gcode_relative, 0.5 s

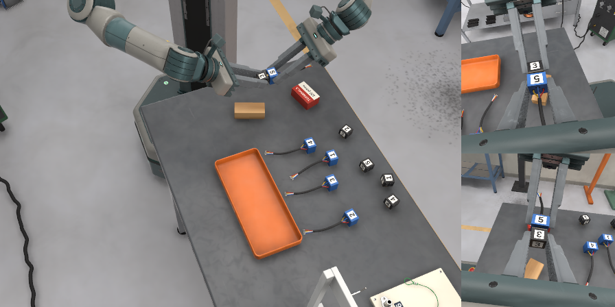R 346 403 158, -59 57 -56, 71 70 -3, 27. L 312 437 159, 50 -58 -64, -74 -67 3, 31. Camera 1205 690 1181, -50 -22 -84, -40 92 0

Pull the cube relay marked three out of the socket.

T1 G91 G1 X6.4 Y-6.7 Z1.7 A-2.9 B-2.3 C-2.9 S0.0
T2 G91 G1 X-2.5 Y2.0 Z-0.9 A0.3 B0.4 C0.3 S21.2
